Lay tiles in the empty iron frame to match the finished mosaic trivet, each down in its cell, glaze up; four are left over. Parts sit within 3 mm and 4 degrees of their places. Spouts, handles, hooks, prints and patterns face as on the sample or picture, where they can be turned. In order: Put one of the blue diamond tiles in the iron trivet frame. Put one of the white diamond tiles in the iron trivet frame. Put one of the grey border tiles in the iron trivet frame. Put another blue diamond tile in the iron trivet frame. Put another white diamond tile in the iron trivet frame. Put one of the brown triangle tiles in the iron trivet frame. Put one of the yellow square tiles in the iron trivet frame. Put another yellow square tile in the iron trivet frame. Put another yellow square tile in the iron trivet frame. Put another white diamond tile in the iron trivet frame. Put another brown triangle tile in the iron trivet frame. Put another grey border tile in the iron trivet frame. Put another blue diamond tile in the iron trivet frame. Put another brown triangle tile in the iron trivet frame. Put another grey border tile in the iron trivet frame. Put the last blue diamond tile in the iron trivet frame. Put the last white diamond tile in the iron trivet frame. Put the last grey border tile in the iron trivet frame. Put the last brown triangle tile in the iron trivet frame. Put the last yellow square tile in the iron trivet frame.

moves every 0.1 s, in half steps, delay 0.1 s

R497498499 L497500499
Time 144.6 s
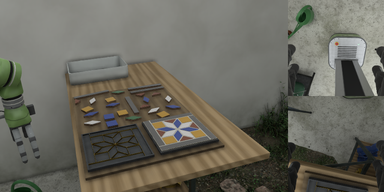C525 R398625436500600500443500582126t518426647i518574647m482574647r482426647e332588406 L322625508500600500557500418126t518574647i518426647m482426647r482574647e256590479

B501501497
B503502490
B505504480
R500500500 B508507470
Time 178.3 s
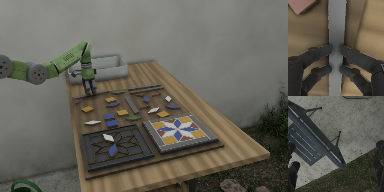C525 R381625360500600500534500594126t518426647i518574647m482574647r482426647e319589397 L416651603500600500457500590009t518511645i518486645m482486645r482514645e368598543

L497504499t500498500i500506498m500507498r500493498
Lt500497499i500508497m500508497r500492497
Lt500496499i500509497m500509497r500490497
L497498499t500495498i500510496m500511496r500489496
L497480499i500512495m500512495r500488495
L498462497t500494497r500487494
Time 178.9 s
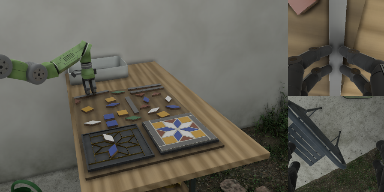C525 R381625360500600500534500594126t518426647i518574647m482574647r482426647e319589397 L416650603500600500457500590009t518512645i518486645m482486645r482514646e369598543

L503456482m500512495
L512462462500502500500
L526472432500504500500
L536480410500504500500
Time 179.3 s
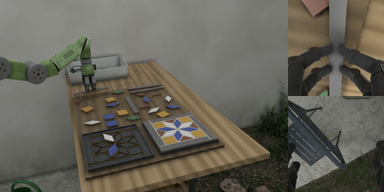C525 R381625360500600500534500594126t518426647i518574647m482574647r482426647e319589397 L419642595500600500458500591009t518512645i518486645m482486645r482514646e369597539

L540490398500504500500
L540496398
L541498399497504499500
L541498399497504499500
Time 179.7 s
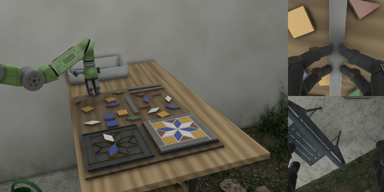C525 R381625360500600500534500594126t518426647i518574647m482574647r482426647e319589397 L427641576500600501460499592009t518512645i518486645m482486645r482514646e370600531

L540498398
L539498399500504500500
Re502502499 L539496399e508498460
L540496398499504498500
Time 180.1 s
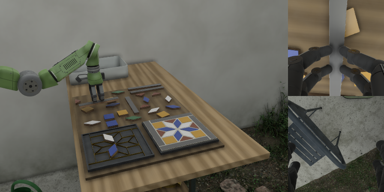C525 R381625360500600500534500594126t518426647i518574647m482574647r482426647e319589397 L436641555500600501463499593009t518512645i518486645m482486645r482514646e371602521

L540498398497504499500
L539498399
L539498399500504500500
L541498399
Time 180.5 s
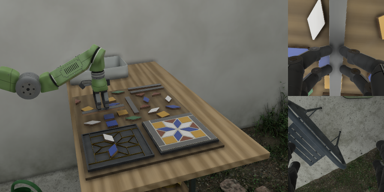C525 R381625360500600500534500594126t518426647i518574647m482574647r482426647e319589397 L445641533500600500465500594009t518512645i518486645m482486645r482514646e374602513

L541498399499504498500
L540500400
L535504408497504499500
L531508420497504499500
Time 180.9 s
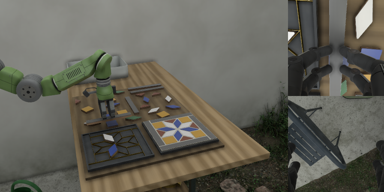C525 R381625360500600500534500594126t518426647i518574647m482574647r482426647e319589397 L455642509500600500468500595009t518512645i518486645m482486645r482514646e382601504

L523506441
L514504461499502498500
L504500483
L500498496
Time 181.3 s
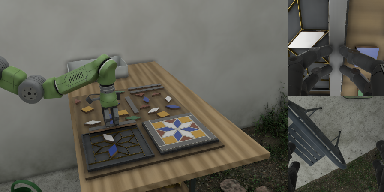C525 R381625360500600500534500594126t518426647i518574647m482574647r482426647e318589397 L459644500500600500469500595009t518512645i518486645m482486645r482514646e385600501

hold
hold
hold
L497510502
L498520504
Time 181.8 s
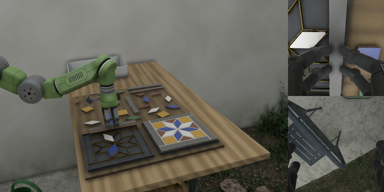C525 R381625360500600500534500594126t518426647i518574647m482574647r482426647e318589397 L459644500500600500469500595009t518512645i518486645m482486645r482514646e385601500

L498522504500498500500
L498516501
L498508501
hold
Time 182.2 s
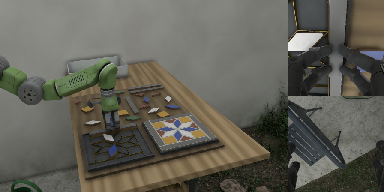C525 R381625360500600500534500594126t518426647i518574647m482574647r482426647e318589397 L459648501500600500468500595009t518512645i518486645m482486645r482514646e384602501

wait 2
Lt500495498i500510496m500511496r500489496
Lt500501499i500504498m500504498r500495498
Lt500507502i500496501m500496501r500503501
L497500499t500508502i500493501m500493501r500506501
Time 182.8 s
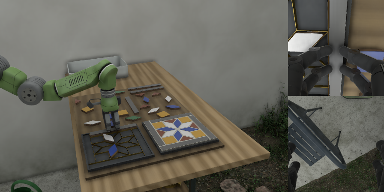C525 R381625360500600500534500594126t518426647i518574647m482574647r482426647e318589397 L459649501500600500468500595010t518512644i518487645m482486645r482514646e384602501

Lt500507502i500492502m500493502r500507501
Li500496501m500496501r500507501
Lr500503500
Lr500500501
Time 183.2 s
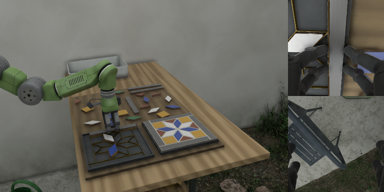C525 R381625360500600500534500594126t518426647i518574647m482574647r482426647e318589397 L459649501500600500468500595025t518520647i518480647m482480647r482521646e384602501

L497494499r500499500
L497486499
L497480511
L495474529
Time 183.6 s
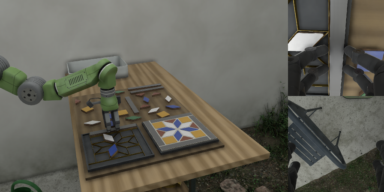C525 R381625360500600500534500594126t518426647i518574647m482574647r482426647e318589397 L459647501500600500468500595025t518520647i518480647m482480647r482521647e384602501

L492474556500498500500
L490480586
L488488606500498500500
L488494613500496500500
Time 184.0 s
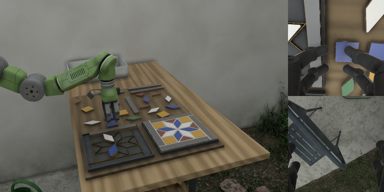C525 R381625360500600500534500594126t518426647i518574647m482574647r482426647e318589397 L458643515500600500467500594025t518520647i518480647m482480647r482521647e384600505

L487498612
L487500612502498499500
L487500612502498499500
L486502610503496501500
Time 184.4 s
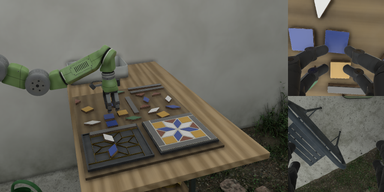C525 R381625360500600500534500594126t518426647i518574647m482574647r482426647e318589397 L456643539500600499465501594025t518520647i518480647m482480647r482521647e384599515

L487508604
L489514596502496499500
L491514576
L492510552
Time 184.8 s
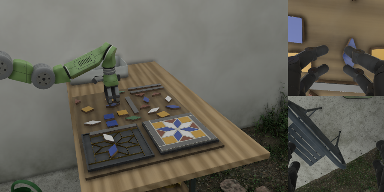C525 R381625360500600500534500594126t518426647i518574647m482574647r482426647e319589397 L453646562500600500463500593025t518520647i518480647m482480647r482521647e386595527

L495504529502498499500
hold
hold
hold
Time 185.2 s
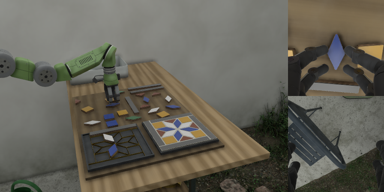C525 R381625360500600500534500594126t518426647i518574647m482574647r482426647e319589397 L453647567500600500462500592025t518520647i518480647m482480647r482521647e386595529

hold
hold
L498508501
L498518501
L497520499
